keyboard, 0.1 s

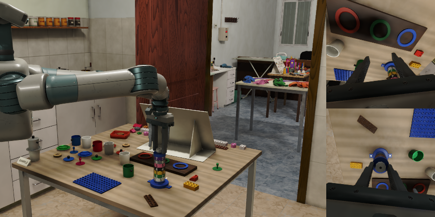R -12 536 1485, 0 100 0, -73 0 68, 44. L -22 583 1676, -7 94 -33, 98 0 -20, 71. Base. Camera 710, 0 23 97, 100 -1 0

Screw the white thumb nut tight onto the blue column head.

R> x40
